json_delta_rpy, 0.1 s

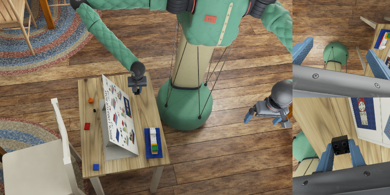R 441 -449 127, -1 0 -100, 12 -99 0, 30. L 837 77 524, 0 0 -100, 0 -100 0, 110. Base. Camera 1369 -427 1467, -55 2 -84, -3 100 5

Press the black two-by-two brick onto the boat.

{"right": {"position": {"x": 27.2, "y": 8.9, "z": -0.4}, "grip": 0.00}}
